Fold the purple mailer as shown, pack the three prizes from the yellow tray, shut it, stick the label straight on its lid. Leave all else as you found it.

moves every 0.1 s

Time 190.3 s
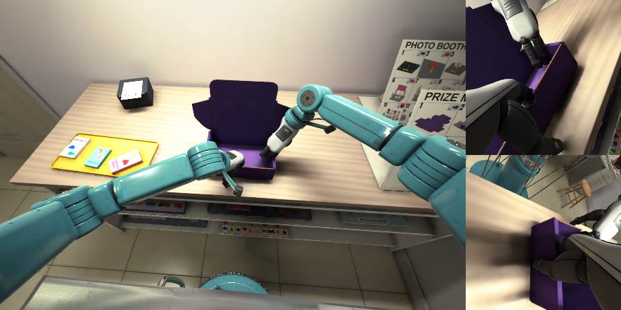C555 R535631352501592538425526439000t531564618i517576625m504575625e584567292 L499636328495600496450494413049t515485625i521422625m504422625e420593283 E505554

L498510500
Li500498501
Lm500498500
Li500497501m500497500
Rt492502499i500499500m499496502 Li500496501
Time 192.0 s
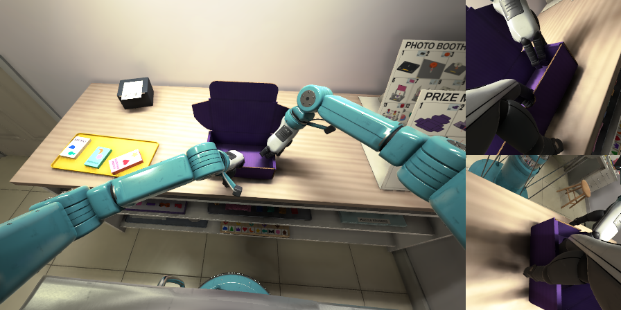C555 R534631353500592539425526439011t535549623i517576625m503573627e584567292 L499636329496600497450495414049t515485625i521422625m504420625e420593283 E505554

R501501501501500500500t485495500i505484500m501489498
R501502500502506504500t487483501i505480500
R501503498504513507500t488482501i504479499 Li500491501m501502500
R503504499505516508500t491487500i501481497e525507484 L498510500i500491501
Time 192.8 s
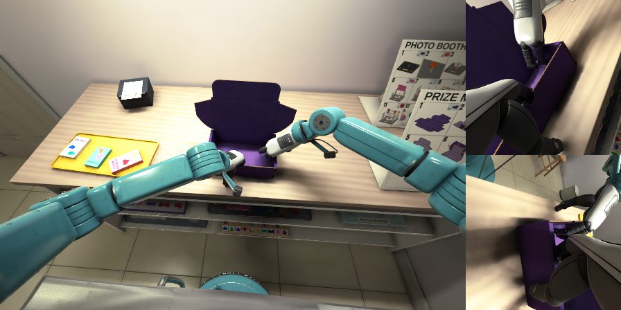C555 R533632351498587549405514472014t514531624i522558625m504562625e597572283 L499636329497600497450496414051t515485625i522418625m504421625e420593283 E505554

R503505499505517509500t500501500 Li499497500
R502505499506517509500t501501500i499494497
R502505499506516509500i499495498 Li499498501
R501505499505516509500t501501500i499497498
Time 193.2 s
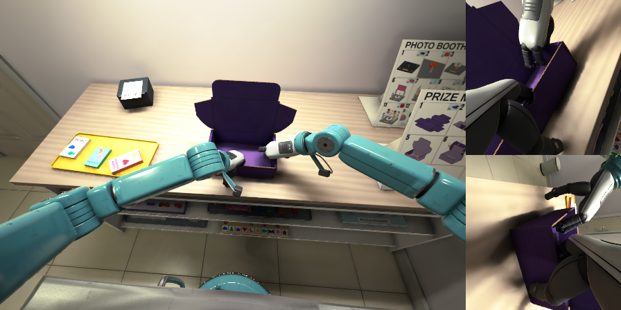C555 R533633350499582557400502496012t515531624i521556624m504562625e602577275 L499636329497600497450496414051t515485625i521418625m504421625e420593283 E505554

R501504499504516508500i499498499 Li499499501
R501503499503510505500i499500500
Ri500501500 Li499499500
Ri500501500
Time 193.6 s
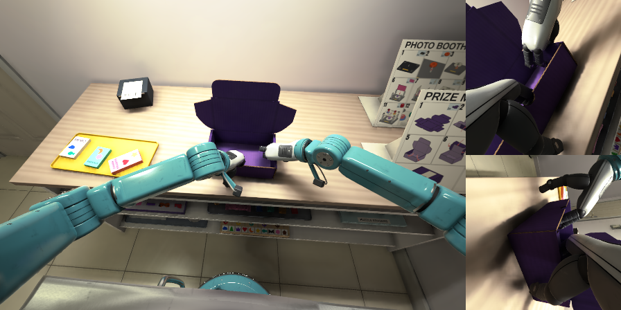C555 R533634350501580559400496508012t515532624i520557624m504562625e604580270 L499635329497600497450496414051t515485625i521419626m504421625e420593283 E505554

Ri500501500 Li499500500
Ri500502501
hold
R500501501i501502501 Li500501500
R500501502i501502500
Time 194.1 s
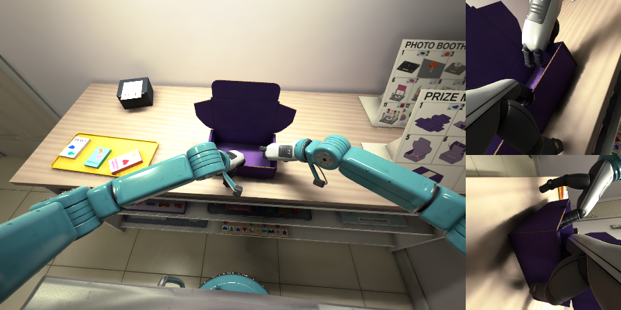C555 R533634350502580560400496508014t515532624i521560625m504562625e604580270 L499636329497600497450496414051t515485625i521419625m504421625e420593283 E505554

hold
Ri500501500 Li500502501
R500501500
Lm499500500
R500501500500500501500t500504500i500496500m500495500 Li499502500
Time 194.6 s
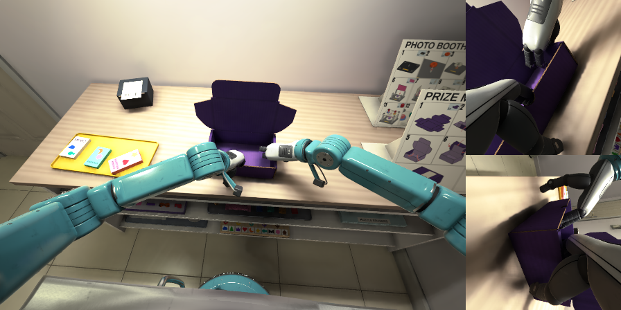C555 R533634350501580560400496508014t515532624i521561625m504562625e604580270 L499636329497600497450496414051t515485625i522419626m504421625e420593283 E505554

R501500501 Li499503500
R502501501501499501500t500504500i500495500m500495500
R502501501501499502500t500504500i499500500m501500500
R502501501501499502500t501505499i499496499m501497499
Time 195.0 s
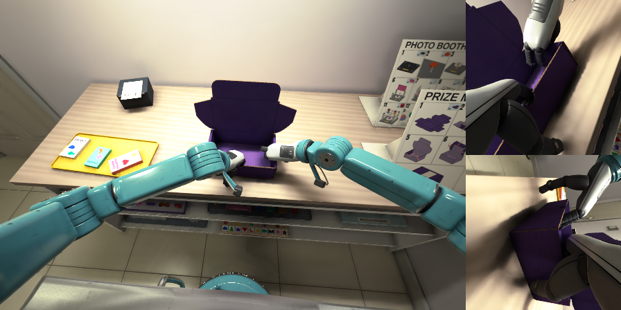C555 R533634350499580561400493507007t515536624i521559626m504559626e604580270 L499636329497600497450496414050t515485625i521420625m504421625e420593283 E505554

R502501501501499502500t502519492i499487494m501492496
R501501501501499501500t504531484i499477489m500486493 Li499504501
Rt504533481i499475487m500485492
hold
Li499504500
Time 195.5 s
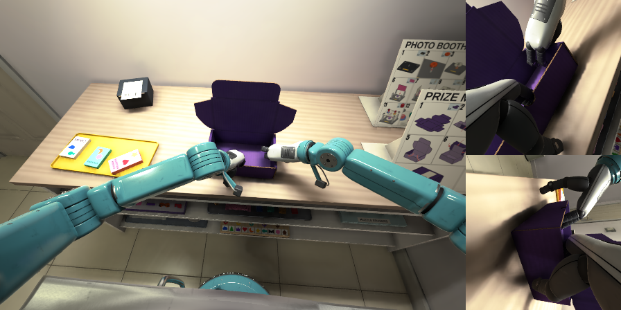C555 R534634350497579561400492505003t515539623i520557625m503558625e605580269 L499635329497600497450496414050t515485625i521420626m504421625e420593283 E505554

Rt505532483i499475488m502485493
L495509498
R501501501 L495506498
R501502500 L496502499
R501503500500500500500 L497498499i499505499
L498493500498501502500i499505499
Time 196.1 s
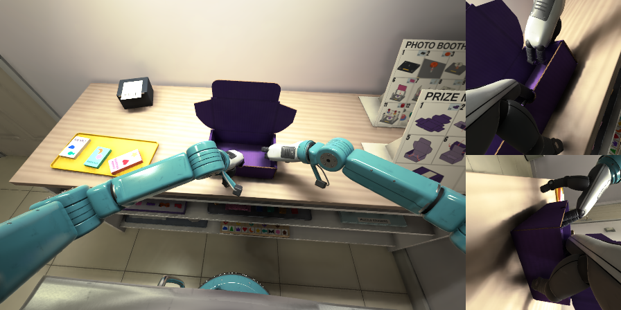C555 R534634350496579562401491505003t515539623i521556625m505557625e605580269 L498635328495600495450493414049t515485625i520423626m504421625e420593283 E505554

L500486502500503501500i500501499
L500483503501506500500i501498500
L500481503502508500500i501497500e493488509
L500479504502510499500
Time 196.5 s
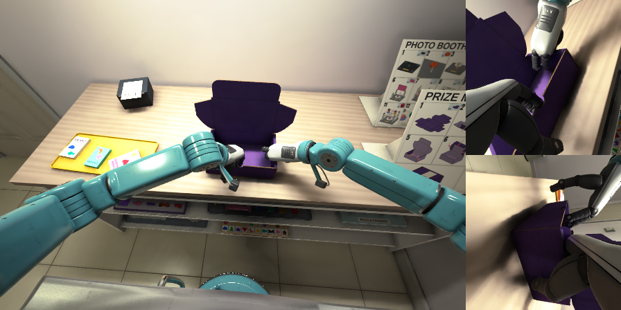C555 R534634350496579562401491505003t515539623i521556625m505557625e605580269 L498628329494600497444494418049t515485625i521422625m504421625e418590286 E505554

L500477505503512499500i500498500
L500474506504514499500
L500472507504516499500
L500478505503513499500
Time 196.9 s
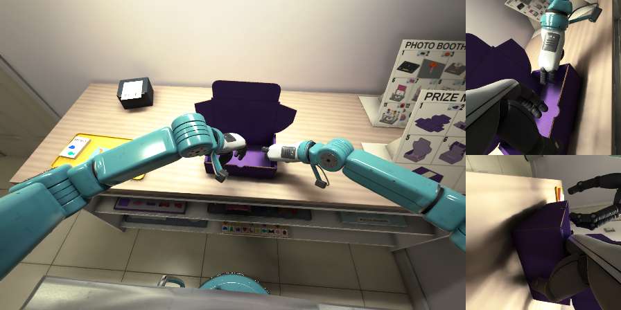C555 R534634350496579562401491505003t515539623i521556625m505557625e605580269 L498618332496600504428499431050t515485625i521421625m504421625e415584291 E505554

L500489503501507499500
L500497501
hold
hold
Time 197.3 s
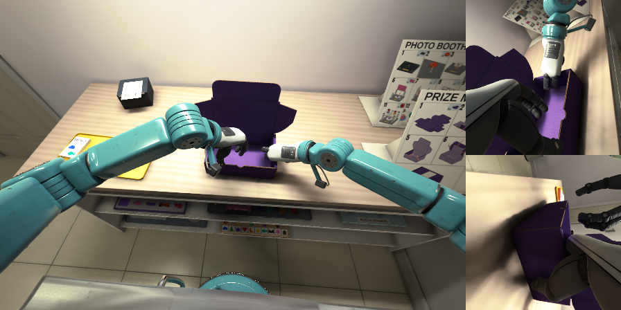C555 R534634350496579562401491505003t515539623i521556625m505557625e605580269 L498614332497600505424501435050t515485625i521421625m504421625e413582292 E505554

L504498510503506500500
L509495521506512500500
L513494524506515500500
L515496522505516500500
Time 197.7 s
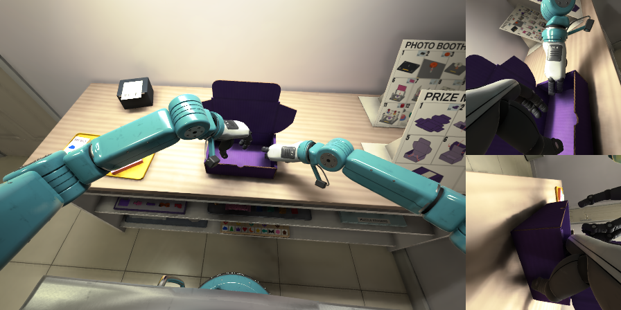C555 R534634350496579562401491505003t515539623i521556625m505557625e605580269 L501613339498599511415504447050t515485625i521421625m504421625e416579295 E505554

L517497521505516500500
L520498520504516500500
L523500519502517500500
L525501518501517501500
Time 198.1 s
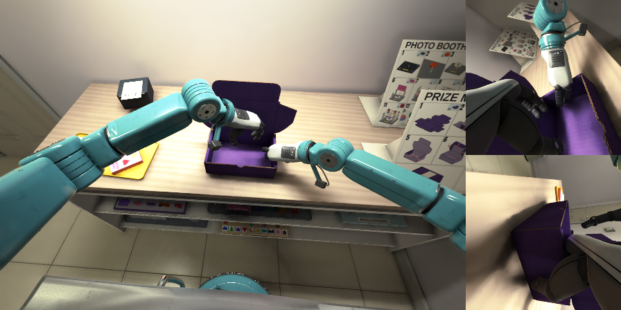C555 R534634350496579562401491505003t515539623i521556625m505557625e605580269 L508612347500599517406506466050t515485625i521421625m504421625e423575300 E505554

L529503516501516502500
L532505513501516503500
L528510509501515503500
L521512507501512502500
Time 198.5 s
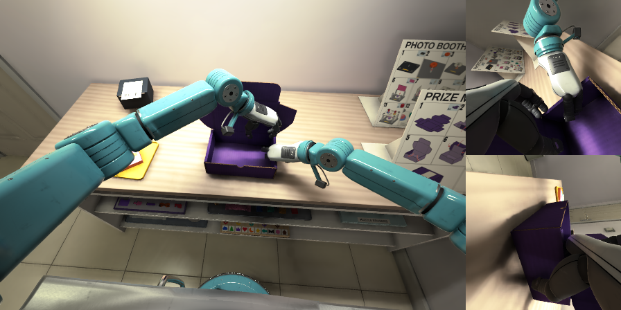C555 R534634350496579562401491505003t515539623i521556625m505557625e605580269 L522614353501599517400503492050t515485625i521421625m504421625e439570305 E505554

L511509504500507501500
hold
hold
hold
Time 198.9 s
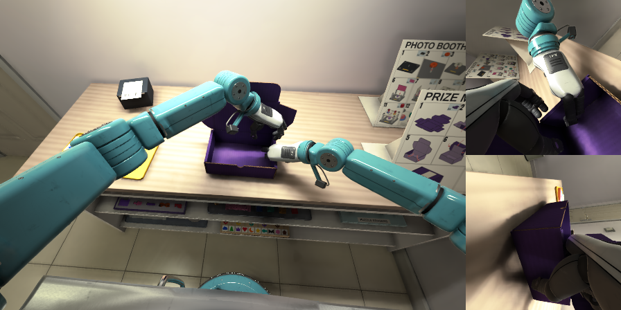C555 R534634350496579562401491505003t515539623i521556625m505557625e605580269 L525616354502599517400502499050t515485625i521421625m504421625e444569305 E505554

L499507501501500500500
L499513501
L498515501
L498512501
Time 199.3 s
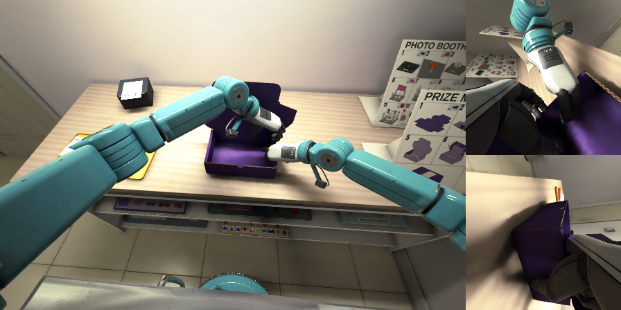C555 R534634350496579562401491505003t515539623i521556625m505557625e605580269 L525620355502598518400502499050t515485625i521421625m504421625e445571304 E505554

L497514500
L496516500i500499501
L496516500
Li501498502
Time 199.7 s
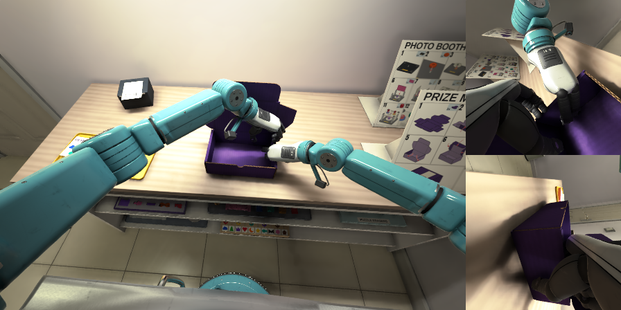C555 R534634351497578562401491505003t515539623i521556625m505557625e605580270 L525620355505598518400505499049t515485625i520422624m504421625e444572304 E505554

hold
hold
Rt502519492i499486494m500491496 L495519501i502497501
R500502500t500502500i500499500m500499500 L495522501
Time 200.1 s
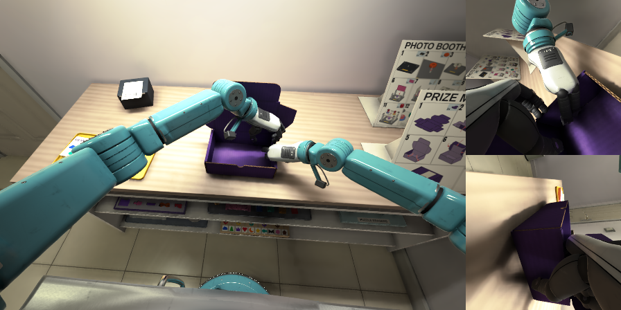C555 R534634351497578562401491505003t515539623i521557625m504558625e605580270 L525620355506598518400506499049t515485625i521422625m504421625e444572304 E505554

R500501500t500499500i500501500m500501500 L494524500
Rt501499500i500501500m500501500 L493526500i501497502
R500500501t501499499i500502499m500502499 L492528500
Rt501498499m500502499 L492530500
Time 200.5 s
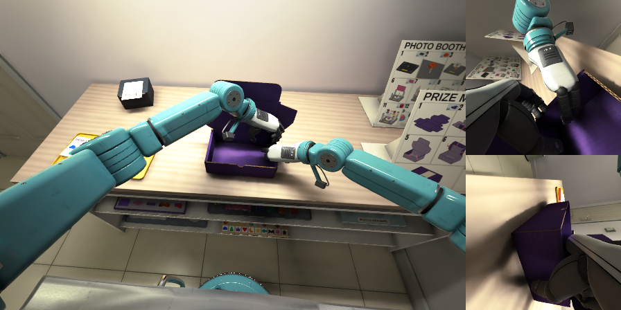C555 R534634350497579562401492506008t515536624i522559626m504559626e605580270 L525621356508598518400508499050t515485625i521420625m504421625e443573304 E505554

R501500503t500492500i500508500m500507500 L493531500
Rt500490501i500507501m500506500 Li502499501
R501501503t500493501 Li502500501
Rt500497501 Li502505501
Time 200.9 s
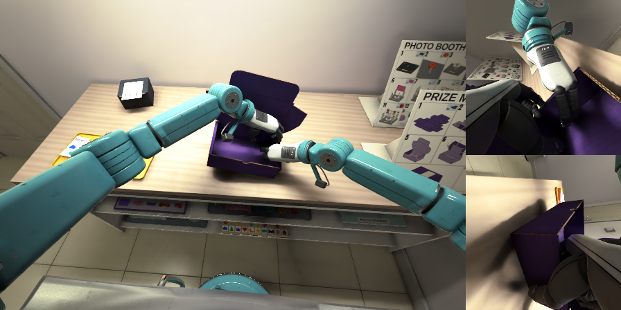C555 R534634350497579562401491505023t515527624i521565625m504566625e605580270 L525622355509598518400510499059t515485625i521403625m504421625e443574303 E505554

Li502519502
Rt500501500 Li501530503
Rt500502500i500503500 Li501536502
Ri500504501 Li500540501
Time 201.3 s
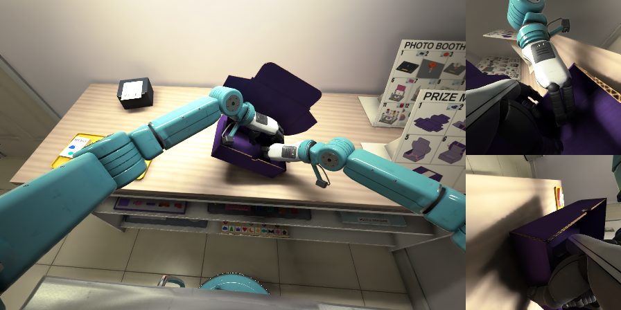C555 R534633350496578562401491506024t515526624i521564625m504566625e605580270 L525623355509598518400509499063t515486625i522395623m504421625e443575303 E505554

Rt500502500 Li500545499
Rt500502500i500504501 L490517501i499548497
Rt500501500i500504501 L490514502i499549495
L490513502i499547492
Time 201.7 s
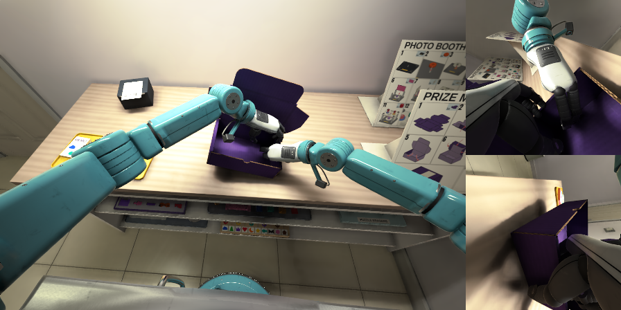C555 R534634350497579562401491505024t515528625i521568626m504566625e605580270 L525621355510598519401510499051t515486625i521420625m504421625e443574303 E505554

Rt500499500i500499500 L492515501i500533491
L497508500i501493503m501500502
L498504500i501475508m501501503
L499501500i500474507
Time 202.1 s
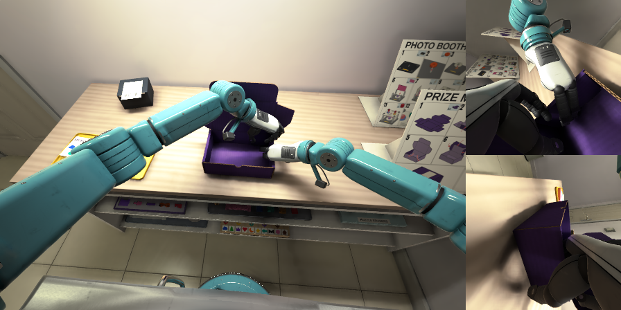C555 R534634350497579562401491505025t515527625i521567626m504567625e605580269 L524621355504598518400505499042t515485625i521437623m504420624e443573303 E505554

L500499500i500484502
L500496500i500492500
L501493499i500493500m501502501
L500490499m500501500
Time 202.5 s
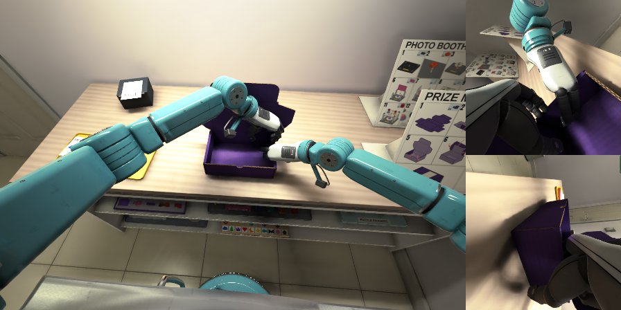C555 R534634350497579562401491505025t515527625i521567626m504566625e605580269 L524619355502598518400502499050t515486625i521421625m504421626e444571304 E505554

L499490499i500499500m500500499e496493504
L499493499i500501500
hold
hold
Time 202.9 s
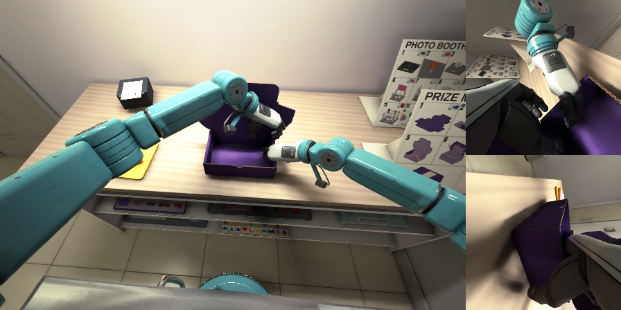C555 R534634350497579562401491505025t515527625i521567626m504566625e605580269 L524616354502598518400502499050t515486625i521420625m504421625e442569305 E505554

R498500500m500501500 L491495495499492499500t500501500i500499500m500499500
R496500501499500500500t500494500i500506500m500506500 L481490490497485498500t500507500i500494500m500493500
R495498501t500492500i500507500m500508500 L474489488497481497500t500511500i500489500m500489500
R497496500498500499500 L472491489497481497500i500491500
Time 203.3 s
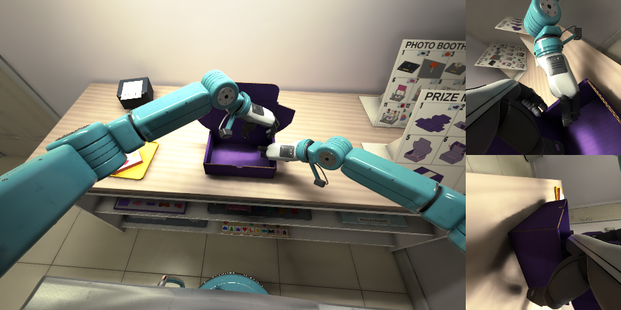C555 R533634350497579561401492505034t515523625i521571626m504571625e604580270 L517612351501599516402504481062t515491625i521415625m504415625e432571304 E505554

R499486498497500499500 L470493491496481497500
R500475497495500500500 L467493493495481498500
R500466496494500501500 L464494494495481498500
R499463494493500501500 L463496495496481498500
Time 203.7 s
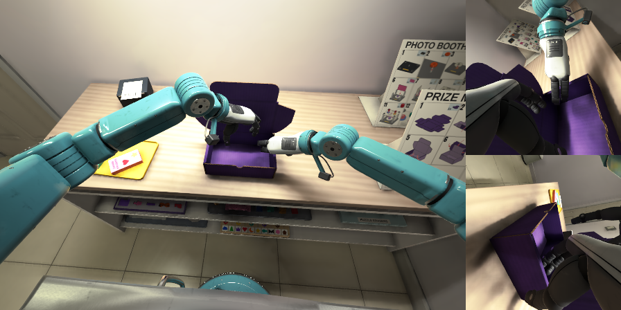C555 R532624349497583556400492506040t515519625i521574626m504574625e606576271 L503609347501599510411506454072t515497625i521410625m504410625e418574299 E505554

R500469496493500500500 L463498496497481499500
R500478498494500500500 L464499496497482500500
R501485500496501501500 L466500497498483499500
R501488500497502502500 L466500498499483499500
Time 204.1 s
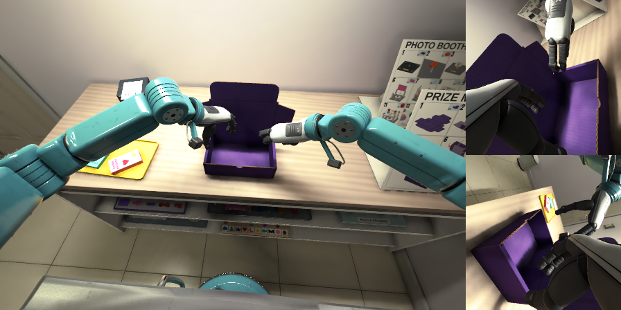C555 R532614347497587549401492507040t515519625i521574626m504574625e608571274 L487608345501600507427505432072t515497625i521410625m504410625e406575293 E505554

R502490501497502503500 L466501498499483500500
R503491501497502503500 L466501498498483500500
R504492501497503503500 L467500498498483499500
R505491500497504504500 L467500498499483499500e480495487
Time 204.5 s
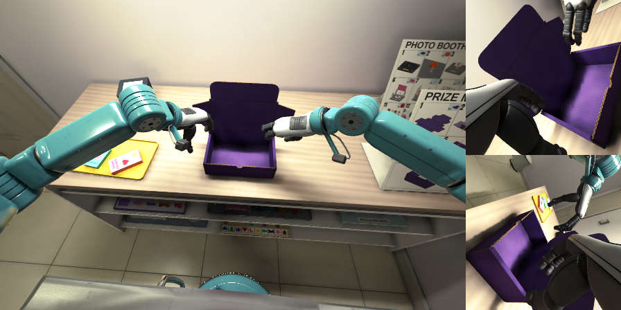C555 R533610347494589545401488511040t515519625i521574626m504574625e609569274 L473608344501600505447504415072t515497625i521410625m504410625e397575286 E505554

R506492500498505505500e506495496 L466501499499484500500
R506493501498505506500 L467501499499484500500
R506493501498506506500 L468501498499484500500
R507494501498507507500 L467502498499484500500
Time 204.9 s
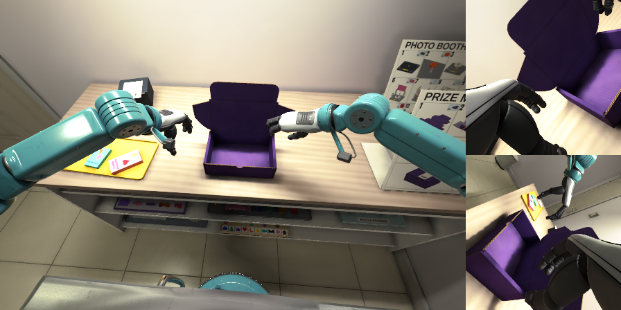C555 R535607348491590543403482518040t515519625i521574626m504574625e611568272 L460609344501600504466504406072t515497625i521410625m504410625e389573280 E505554

R508494501498507507500 L467502499499484500500
R510494502498508508500 L467501500499484500500
R510495502499509508500 L468502499499485500500
R510495502499509509500 L468502499499485500500
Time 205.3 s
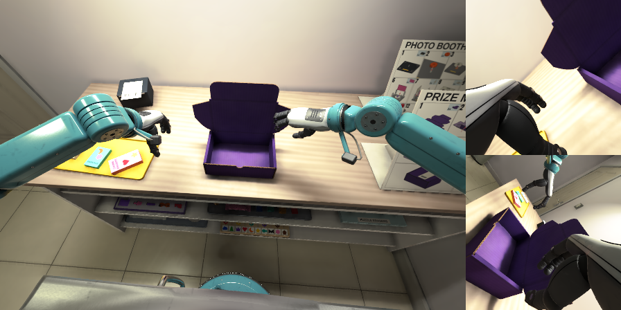C555 R539604348485590542410471531040t515519625i521574626m504574625e614569268 L444610343500600502492502400072t515497625i521410625m504410625e383571274 E505554

R511496502499510510500 L469503499499485500500
R511496503499510510500 L469503500500485500500
R512497503499511510500 L469503500500485500500
R512497503499512511500 L469503500499485500500
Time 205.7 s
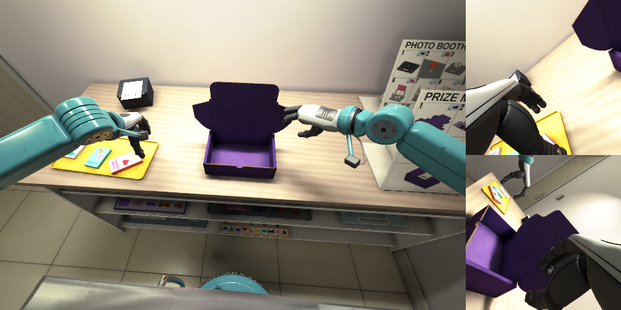C555 R544602349479588543421459545040t515519625i521574626m504574625e617570262 L431611343500600502514502401072t515497625i521410625m504410625e379568269 E505554

R513498503499512511500 L469504501499486500500
R514498504500512511500 L469504501499486500500
R515499505500513512500 L470505501500486500500
R515500505500514513500 L470505501500486500500
